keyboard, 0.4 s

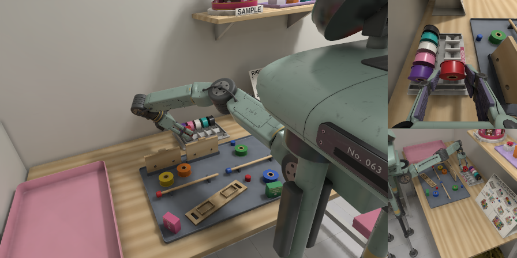R -84 593 989, 65 71 27, 39 0 -92, 54. Base. Camera 668, -4 51 86, 100 7 0

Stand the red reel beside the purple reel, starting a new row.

> f20 z10
